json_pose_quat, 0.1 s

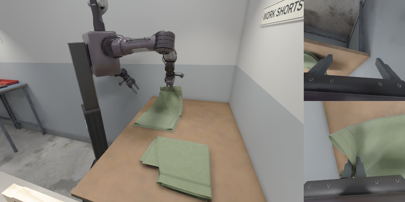R 486 -218 155, 27 23 -93, -72 -60 -36, 8. L 323 90 96, 47 -33 -82, 57 82 0, 110. Base. Camera -195 -1068 538, 46 79 -40, 85 -52 -4
{"right": {"position": [0.486, -0.218, 0.155], "rotation": [0.165, -0.892, 0.415, -0.075], "gripper": 0.008}, "left": {"position": [0.323, 0.090, 0.096], "rotation": [0.286, 0.285, 0.910, -0.091], "gripper": 0.110}, "base": [0.000, 0.000, 0.000]}

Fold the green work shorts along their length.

{"right": {"position": [0.478, -0.226, 0.164], "rotation": [0.184, -0.888, 0.413, -0.083], "gripper": 0.007}}
